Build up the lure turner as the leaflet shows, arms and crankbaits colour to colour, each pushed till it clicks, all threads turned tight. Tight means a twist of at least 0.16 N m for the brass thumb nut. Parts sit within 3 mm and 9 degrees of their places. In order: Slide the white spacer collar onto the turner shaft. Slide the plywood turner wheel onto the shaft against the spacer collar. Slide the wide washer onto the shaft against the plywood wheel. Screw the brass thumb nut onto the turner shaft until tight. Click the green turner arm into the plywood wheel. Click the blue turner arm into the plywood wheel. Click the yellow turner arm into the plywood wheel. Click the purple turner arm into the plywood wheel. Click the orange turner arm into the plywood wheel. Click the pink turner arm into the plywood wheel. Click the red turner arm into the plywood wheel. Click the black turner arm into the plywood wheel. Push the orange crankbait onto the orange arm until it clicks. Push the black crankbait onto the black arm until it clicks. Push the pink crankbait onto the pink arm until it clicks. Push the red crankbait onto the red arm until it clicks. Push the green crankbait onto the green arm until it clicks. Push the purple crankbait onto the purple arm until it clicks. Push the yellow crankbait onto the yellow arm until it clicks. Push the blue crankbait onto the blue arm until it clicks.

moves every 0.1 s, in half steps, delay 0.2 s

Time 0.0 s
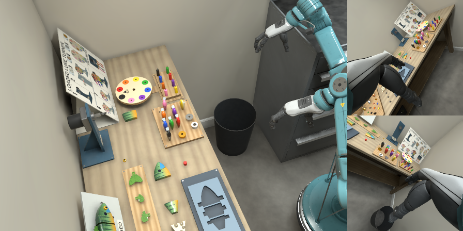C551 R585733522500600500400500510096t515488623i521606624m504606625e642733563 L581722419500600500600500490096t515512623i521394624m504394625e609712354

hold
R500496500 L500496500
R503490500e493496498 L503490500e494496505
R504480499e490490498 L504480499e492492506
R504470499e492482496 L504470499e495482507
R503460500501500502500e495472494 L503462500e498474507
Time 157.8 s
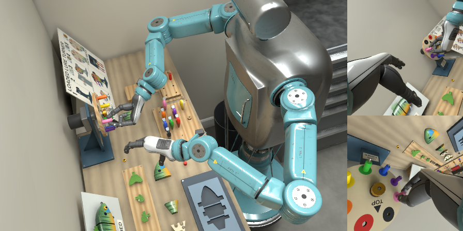C551 R428737443405499469521571432001t515535624i516558625m507544563e473718543 L463727398450586510583551480096t515512623i521394624m504394625e567707345

R477500498
R475500497i505475489
R472502497i505475488
Rt502524490i505474488
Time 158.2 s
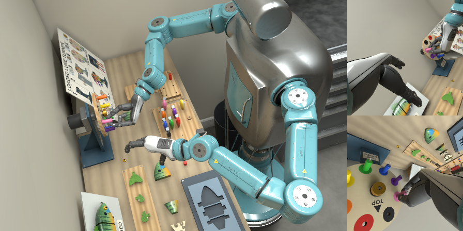C551 R427737443405499468522571433000t516536623i516558625m507545563e473718543 L464727398449586510583552480096t515512623i521394624m504394625e567707345

R472500500
hold
R474500500
hold
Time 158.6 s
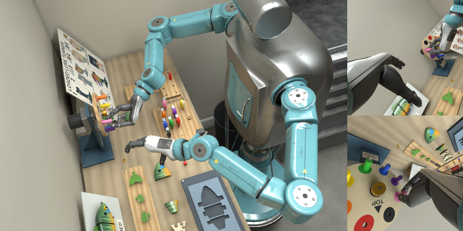C551 R427737443405499468522571433000t515536623i516558625m507545563e473718543 L464727398449586510583552480096t515512623i521394624m504394625e567707345

hold
hold
hold
hold
hold
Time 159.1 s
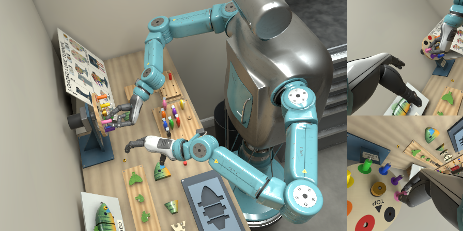C551 R427737443405499468522571433000t515536623i516558625m507545563e473718543 L464727398449586510583552480096t515512623i521394624m504394625e567707345

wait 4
R491500502t502517494i503481493
R505500503t501505498i501494498
R508500504t500499500i500501500
R510500502
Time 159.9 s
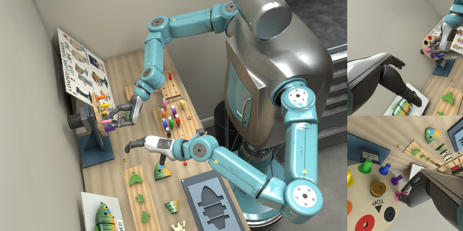C551 R427737443405499469521571433001t515536623i516558625m507545563e473718543 L463727398450586510583552480096t515512623i521394624m504394625e567707345

R511500504t500499500i500502500
R513500503t500499500i500502500
R522500505t500495500i500505500m500500502
R533500509t500494500i499505500m500498504
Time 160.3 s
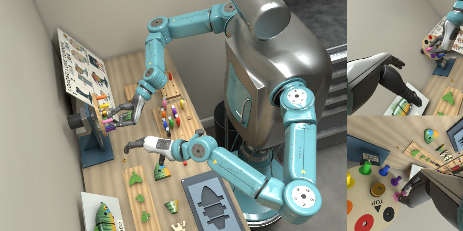C551 R429737444405499469521571432005t515533623i516561625m507545563e473719544 L463727398450586510583551480096t515512623i521394624m504394625e567707345

R545498515504500492500t500495501m500497505e499488511
R550498521508500481500m500499506
R550500537513500469500i500501500
R547506558516500459500m500500503
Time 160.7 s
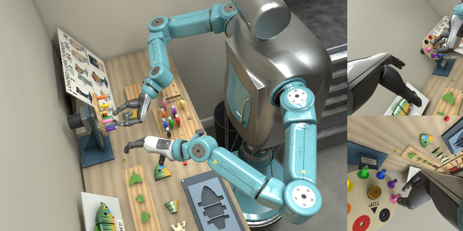C551 R437737446405503469524571434012t515527624i515566625m507543568e473717546 L463727398450586510583551480096t515512623i521394624m504394625e567707345

R542512587519500454500m500500502
R540518609519500451500m500500502
R539520621519498451500m499500502
R537522622519498451500
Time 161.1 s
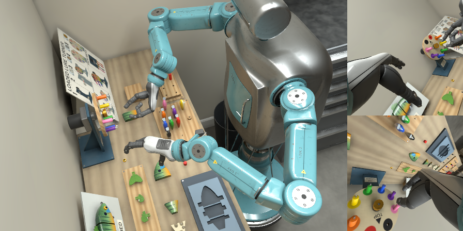C551 R447740460410533471544568442013t515527624i515567625m507543572e475710559 L463727398450586511583551480096t515512623i521394624m504394625e567707345

R535524623518498452500m500501502
R533524623518500452500
R533524623518498452500m500501501
R533526623519498451500
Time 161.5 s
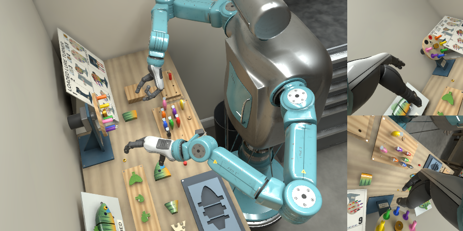C551 R455746486428565476567556451013t515527624i515567625m506543574e484706578 L463727398450586511583551480096t515512623i521394624m504394625e567707345

R533526623518498449500
R533526620517498451500
R533530620518498452500
R533532620518496452500
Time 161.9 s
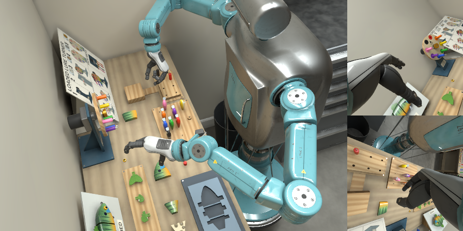C551 R464752511455588485584536458013t515527624i515567625m506544574e495705590 L463727398450586511583551480096t515512623i521394624m504394625e567707345

R534538612516496453500
R534546596516498456500e520502515
R533560566513498469500
R528572534509498480500
